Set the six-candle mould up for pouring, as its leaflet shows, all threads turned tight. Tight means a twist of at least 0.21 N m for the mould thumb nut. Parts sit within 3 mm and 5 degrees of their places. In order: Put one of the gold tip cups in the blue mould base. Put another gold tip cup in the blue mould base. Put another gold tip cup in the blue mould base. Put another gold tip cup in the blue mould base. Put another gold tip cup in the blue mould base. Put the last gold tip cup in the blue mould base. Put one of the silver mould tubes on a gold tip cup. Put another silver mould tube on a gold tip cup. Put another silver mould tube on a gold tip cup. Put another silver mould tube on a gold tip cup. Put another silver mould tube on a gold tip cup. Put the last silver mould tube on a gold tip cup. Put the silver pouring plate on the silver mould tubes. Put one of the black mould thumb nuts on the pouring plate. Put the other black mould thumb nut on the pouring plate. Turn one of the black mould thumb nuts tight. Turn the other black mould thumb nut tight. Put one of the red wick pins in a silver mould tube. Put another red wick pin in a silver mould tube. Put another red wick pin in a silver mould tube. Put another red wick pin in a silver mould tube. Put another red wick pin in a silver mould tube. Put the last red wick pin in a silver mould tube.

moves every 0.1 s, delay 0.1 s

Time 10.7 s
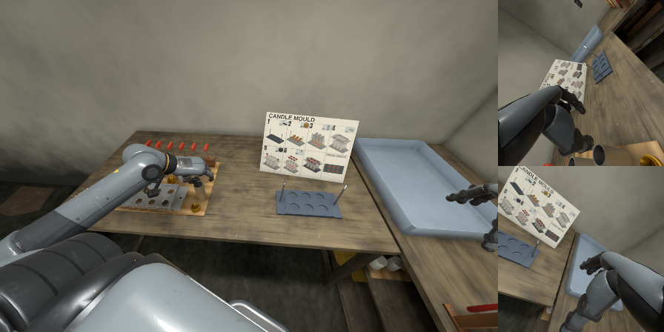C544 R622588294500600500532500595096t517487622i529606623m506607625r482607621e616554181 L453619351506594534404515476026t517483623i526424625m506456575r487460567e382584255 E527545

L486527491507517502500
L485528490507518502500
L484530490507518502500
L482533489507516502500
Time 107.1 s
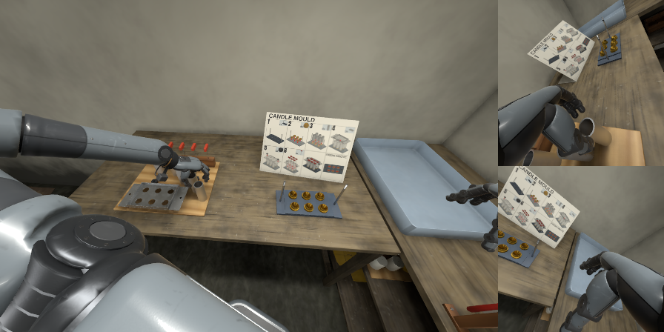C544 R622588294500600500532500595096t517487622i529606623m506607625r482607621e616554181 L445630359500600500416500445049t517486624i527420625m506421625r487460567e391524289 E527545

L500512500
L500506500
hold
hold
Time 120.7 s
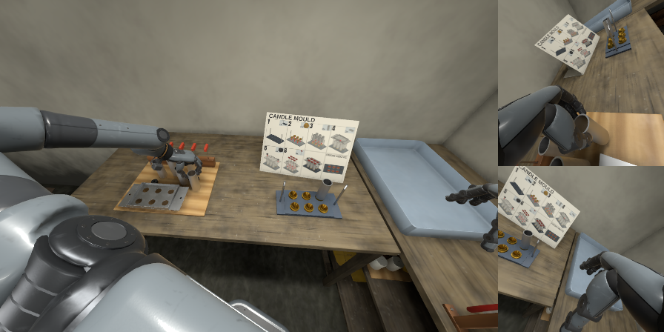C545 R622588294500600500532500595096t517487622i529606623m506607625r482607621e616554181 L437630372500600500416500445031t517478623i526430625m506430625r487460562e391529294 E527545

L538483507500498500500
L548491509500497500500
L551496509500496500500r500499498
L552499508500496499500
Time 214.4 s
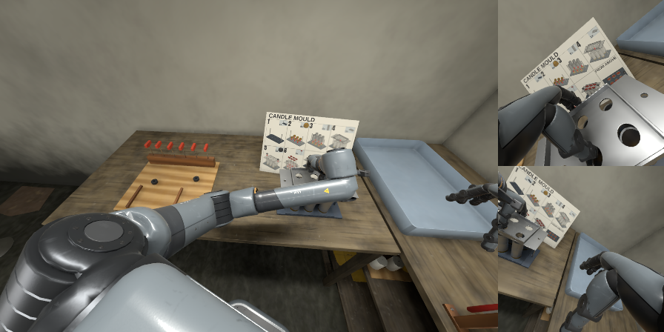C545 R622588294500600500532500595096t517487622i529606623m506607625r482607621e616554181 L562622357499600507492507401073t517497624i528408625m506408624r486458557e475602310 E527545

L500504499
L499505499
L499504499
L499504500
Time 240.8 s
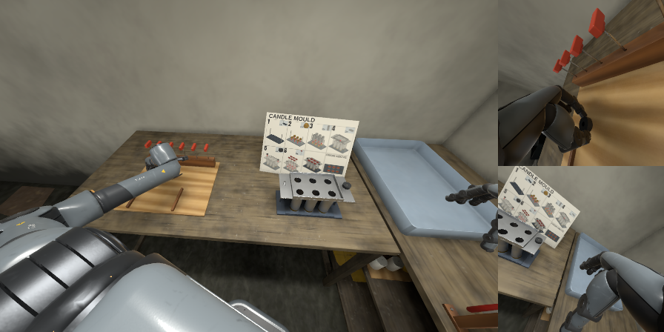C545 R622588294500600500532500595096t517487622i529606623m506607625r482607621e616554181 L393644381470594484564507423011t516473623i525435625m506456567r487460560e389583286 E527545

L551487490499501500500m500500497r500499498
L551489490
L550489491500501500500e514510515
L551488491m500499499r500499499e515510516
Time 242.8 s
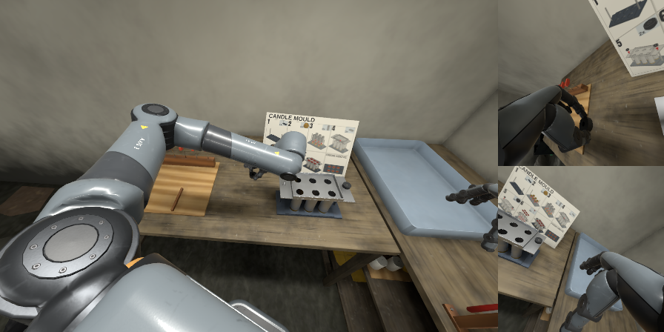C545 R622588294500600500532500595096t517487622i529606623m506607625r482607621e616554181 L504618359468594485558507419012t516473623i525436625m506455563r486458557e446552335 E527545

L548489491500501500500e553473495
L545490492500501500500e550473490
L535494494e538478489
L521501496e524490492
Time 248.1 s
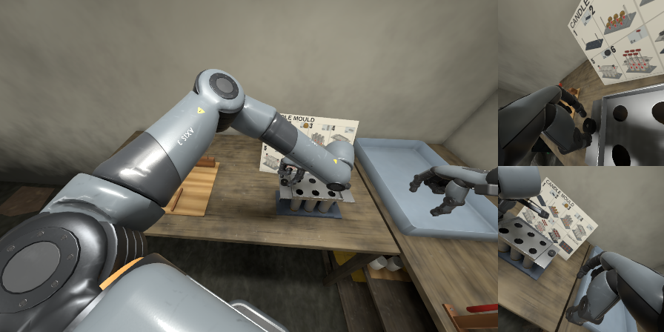C545 R612593313500600500507500600034t517510624i526578625m506544575r487540567e621563201 L533620354471595490560510421018t516478623i525431625m506455563r486458557e481535328 E527545

R484512527500481501500t500501500i500495499 L497498499506489488500i500498500m500502507r500502508
R486511527501481501500t501510499i499484497m500500498r500500498 L498498499506489488500m500501507
R486511526501482500500t499500500i500498500m500500501r500501500 L498498499506489488500i500499500m500500505r500500504
R486511526500482500500t500504500i500497500m500499500 L498498498505491490500
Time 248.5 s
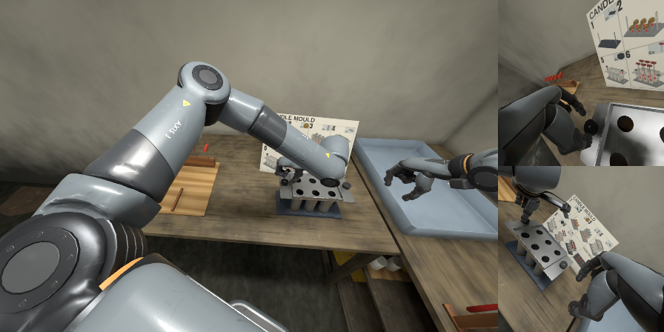C545 R605598325500600500478500598022t517518623i526569624m506544574r487540566e620570215 L533618353490599496574504433020t516479623i526429625m506457571r487460564e474533330 E527545

R485512527500481500500t499498501i500507502m500500501r500500501 L498498498502495495500m500499502r500500502
R484513528501482500500
R484515530500482500500t500499500 L500499500500500500500
R484520530500483500500
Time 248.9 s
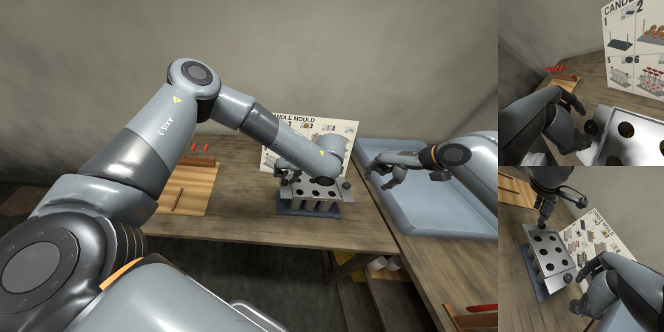C545 R599604338500600500452500588020t517520624i526571625m506544575r487540567e617574230 L532618353500600500580500440020t516479623i526428625m506456574r487460566e471532331 E527545

R485526528501485500500
R489527520501490500500
R494523509
R499515502 L500500499
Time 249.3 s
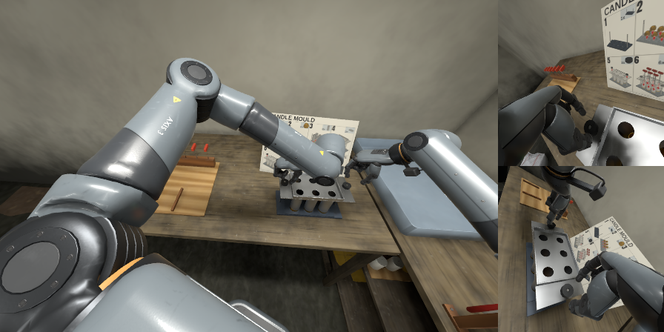C545 R593614349500600500434500575021t517520624i526572625m506544575r487540567e610576245 L532618353500600500580500439020t516479623i526428625m506456574r487460567e471532331 E527545

hold
R500500499500500500500
hold
hold
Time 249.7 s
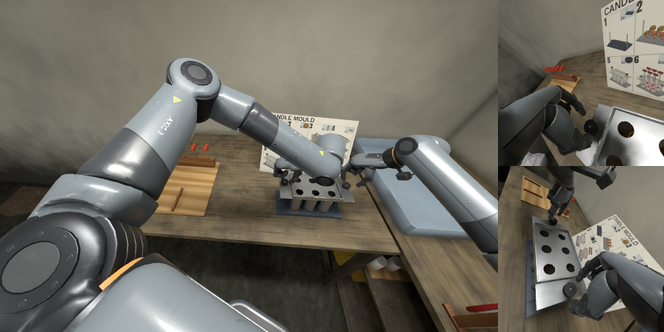C544 R592618350500600500433500575021t517520624i526572625m506544575r487540567e609578246 L532618353500600500580500439020t516479623i526428625m506456574r487460567e471532331 E527545

R500500500
hold
hold
R499501500500501500500t500502500i500499500 L500500500
R496504500500504500500 L500504500500504500500t501498500i500502500
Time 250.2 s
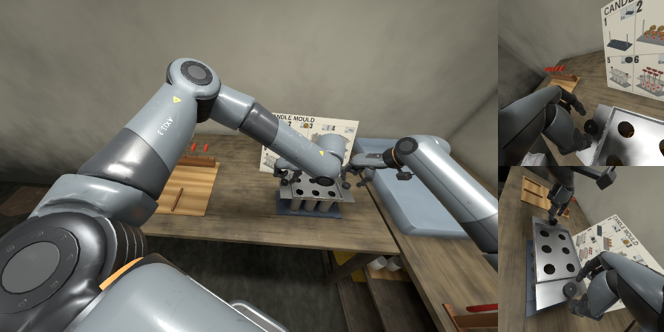C545 R592618350500600500434500575021t517520624i526572625m506544575r487540567e609578246 L532618353500600500580500439020t516479623i526428625m506456574r487460567e471532331 E527545

R494508499500507500500 L499508501500507500500t501493499i499506499m500500499r500500498
R496509499 L499509501t501498500i500501500m500500501r500500499
R499508500 L500507500t501493499i500506499m500500499r500500499
R500506500 L500505500t500503501i500497501m500500501r500500501e502499499
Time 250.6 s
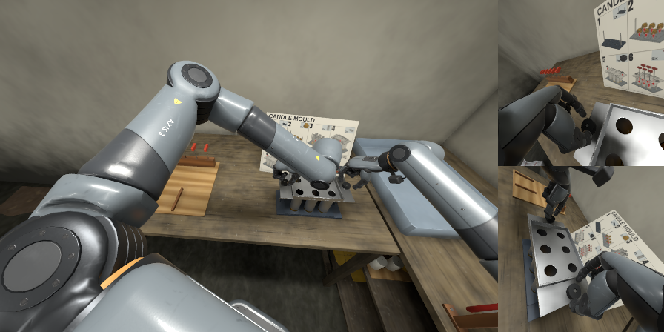C545 R591621350500600500439500579019t517522624i526571625m506544575r487540567e609580244 L532621354500600500576500435015t517475623i525431624m506456575r487460566e470533332 E527545

R500504500 L500504500
Lt499505501
Li500499500
L500500500500501499500t500501500
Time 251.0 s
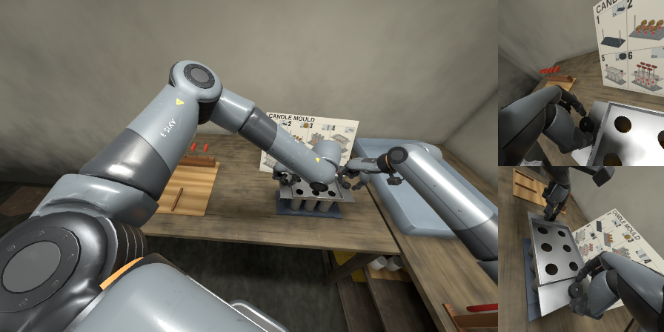C545 R591622350500600500439500579019t517522624i526571625m506544575r487540567e608581244 L532622353500600500576500435019t517478624i526429625m506456575r487460566e471533331 E527545

L500500500
L499500500500500500500
hold
hold
R500500500500497500500t500505500i500493500 L500500500500496500500t500495500i500505500
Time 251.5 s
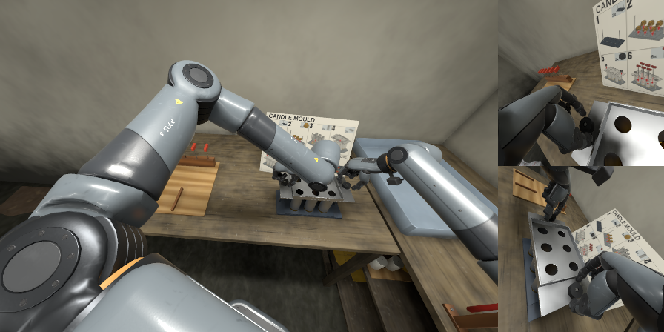C545 R591622350500600500439500579019t517522624i526571625m506544575r487540567e608581244 L532622354500600500575500434019t517478624i526430625m506456575r487460566e471533331 E527545

R500500500500494500500 L500500499500493500500
Ri499493500 L501501499500497500500t500495500i500505500
R500501500500505500500t500501500i500497499 L500501500500505500500t500499500i500501500
R501502499500523499500t500506499i499492498m500500499r500500499 L499501501500522500500t501495499i500506498m500500499r500500499
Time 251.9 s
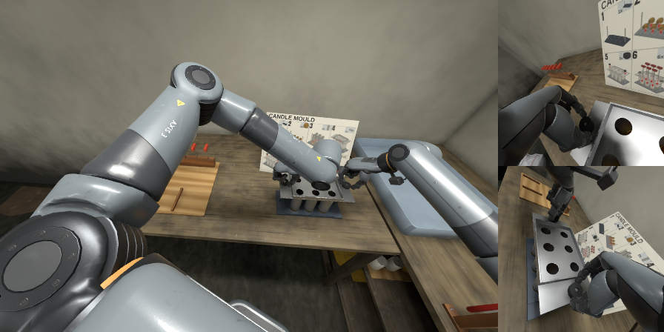C545 R591622350500600500434500575014t517525624i525566626m506544575r487540567e608580245 L532622353500600500579500438015t516475624i525433625m506456575r487460566e472534331 E527545

R502501498500539499500t501512497i499488496m500500497r500500497 L499500501500539500500t501489497i499512496m500500497r500500497e477488502
R501500498500547499500t502514496i499484495 L499500500500547500500t502485496i499514495
R501501498501550499500m500500497r500500497 L500500500500550499500i499512496m500500497r500500497
R501500498501551499500t503514497i499484495m500500497r500500497 L500499500499551499500t501487497i499513496m500500497r500500497e459491499
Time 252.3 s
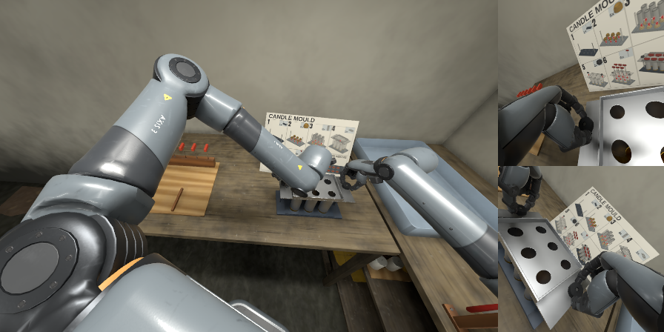C545 R591623350500600499479501598011t516527623i525565625m506544573r487540564e610584238 L532623354500600500540500408012t517473623i525435624m506456573r487460564e463530332 E527545

R500500498501552499500m500500497r500500497 L501499500499553499500m500500497
R500500498501553499500m500500497r500500497 L501499499500553499500m500500497r500500497e459495495
R499500498500553499500t503515496m500500497r500500497 L501499499500552499500m500500497r500500497
R499500498500552499500 L501499498499544499500
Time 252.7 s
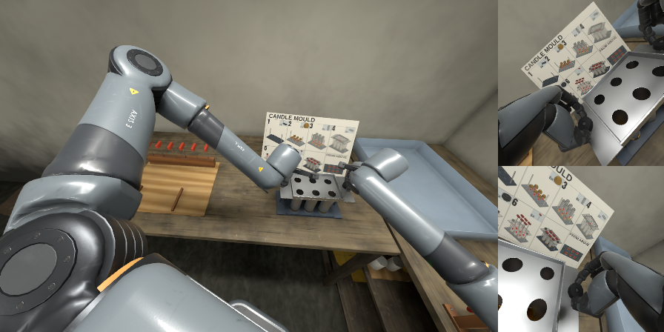C545 R591623349499600500554500584011t515526624i525564625m506544569r487540561e604591241 L532623355499600500464500407011t516472623i525434624m506456569r487460561e445527331 E527545

R498500498500550498500m500500497r500501497 L501499498499533499500i499514496m500500497r500499498
R498499499500532498500 L501499498500518499500
R499499499499512499500t505515496m500500497 L501499498500507499500t503489497m500500497r500499498
Rm500501498r500501499
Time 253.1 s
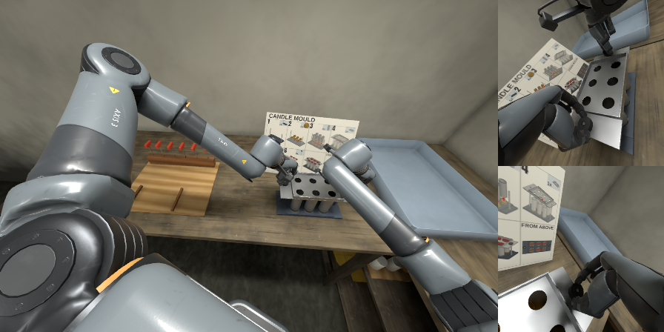C545 R591623348500600501595500532011t514527623i525564625m506544566r487541558e592594253 L533623355500600501424500435011t515472623i525434625m506456566r487459558e438526329 E527545

hold
Lm500499499r500498499
hold
R500499499
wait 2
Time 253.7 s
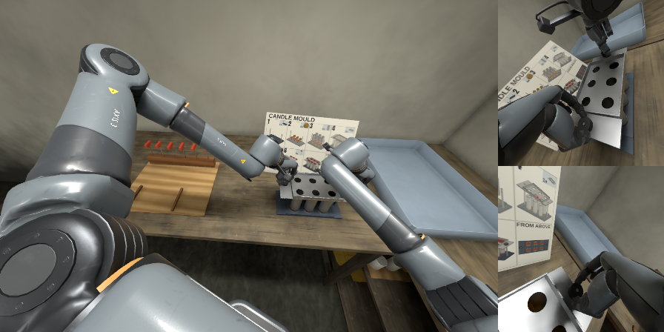C545 R591623348500600500595500530012t515526623i525564625m506545564r487542557e591594254 L532623355500600501423500436011t515473623i525435625m506455563r486457556e437527330 E527545

R500498499500499500500t503508499i499492498 L500499498499498500500t502493499i499508498
R500498500500494500500t500501500i500499500e507497496 L500498499499496500500t500499500i500501500e503496500
R500498500500479501500t500499500i500501500 L500498499500490500500t500501500i500499500e505497500
R501498501500464501500t500499500i500501500 L500498499500482500500t500501500i500499500
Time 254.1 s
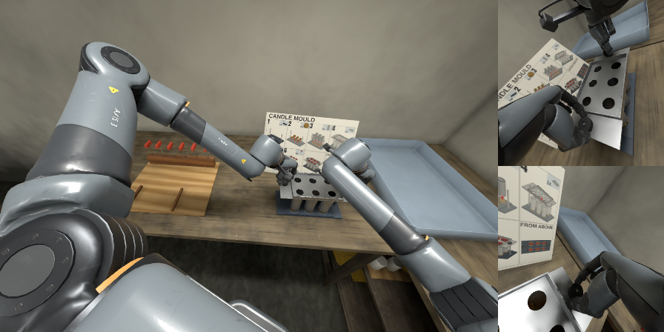C545 R591623348500600499592500538013t515525624i525565626m506545564r487542557e593593254 L532623355500600500426500432013t515473623i525434625m506455563r486457556e438526329 E527545

R502498501500456501500t500498500i500502500 L500498499500469501500t500502500i500498500
R502499501500453501500t500498500i500502500e526491471 L499499499500458501500t500502500e525502506
R501501501500452501500t500497499i501503499 L499501499501453501500t501502500i500499500
R501501501500452501500t500498499i500504499m500500501r500500501 L499501499501452501500e540502504
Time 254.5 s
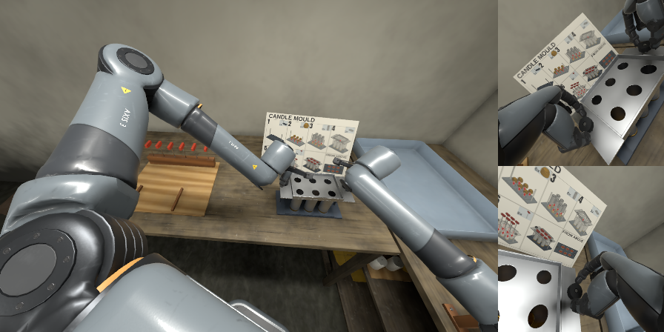C545 R591622349501600499549500587017t515523624i525567626m506545564r487542557e603591243 L532622355500600499469500405016t515476623i526431625m506455563r486457556e444527331 E527545

R500500501500452502500t501500500i500503500m500499505r500499505 L499500499500452501500m500501504r500502503
R500499502500452502500i500501500m500500506r500498506 L500499499501452501500t501501500i500499500m500500506r500503506
R500499502500452502500m500500506r500498506 L500501498501452501500m500500506r500502507e539510499
R499498502500456502500t501501500m500500506r500499505 L501500498500456501500t501501500m500500506r500501506
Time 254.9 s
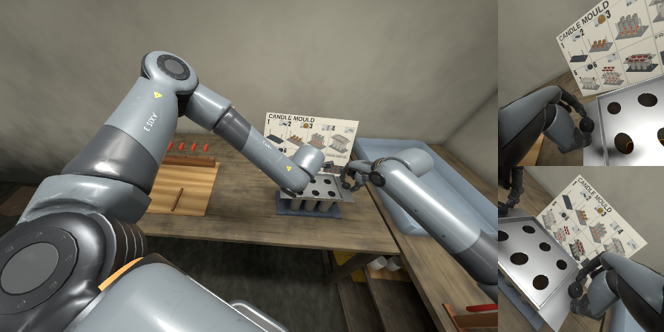C544 R591623350501600499479501598019t516522623i526571625m506544569r487540562e610584238 L532622354501600500540500408017t516477623i526431625m506455568r487459560e460530333 E527545

R499498501500472501500m500499505r500500504 L501500499500472501500m500501505r500500505
R499499500500490501500 Lm500501504
Rm500500502 Lm500500503
hold
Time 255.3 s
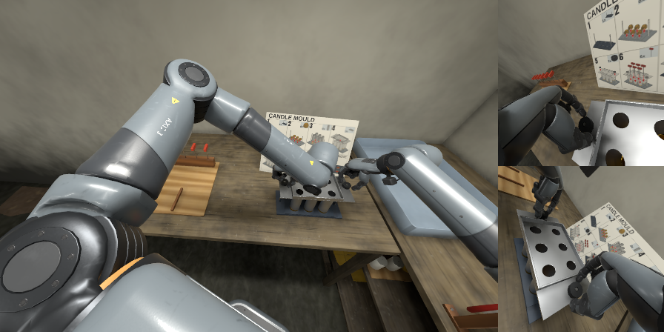C545 R591622350500600500447500585018t517523623i526570625m506544574r487540566e610580241 L532622353500600500568500427018t517477623i526430625m506456574r487459566e469532332 E527545

R500500500500499500500t500502500i500498500 L500499500500498500500t500498500i499504500m500500501r500500501
R500501501500491500500t500504500i499495500 L501500500500490500500t500495500i499506500
R499501501500484501500 L500501500499484501500
R498500500t500504500i499495500 L500501500t500496500i500501499
